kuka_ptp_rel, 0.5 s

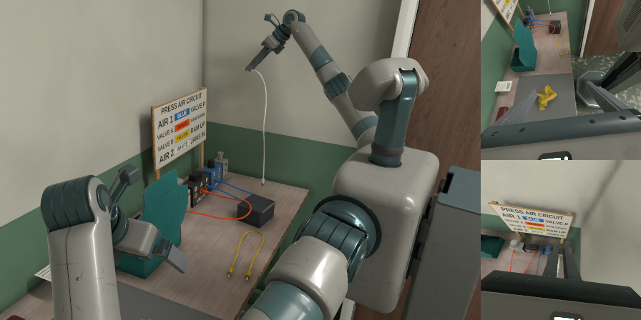R joints 109 50 -54 45 -107 94 -17, 761 -607 1374, 64 11 -76, 17 -99 0, 12. L joints 9 73 35 125 126 -101 153, 367 386 1186, 16 -62 -77, -97 -26 0, 128. Torso joints 729. Base. Camera -88 813 1649, 48 -78 -39, -84 -54 5

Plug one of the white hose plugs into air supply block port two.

R: GRIP(0.4)
